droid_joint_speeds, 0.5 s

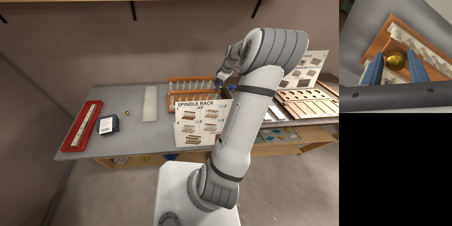R joints 13 29 88 0 62 118, 621 -126 222, 1 0 -100, -76 65 0, 36. Torso joints 482. Base. Camera -1 156 707, 62 5 -79, 8 -100 0

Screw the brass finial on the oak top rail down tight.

[-0.01, 0.01, -0.01, -0.01, 0.00, -2.08, 0.67, 0.000, 0.000, 0.000, 0.000]
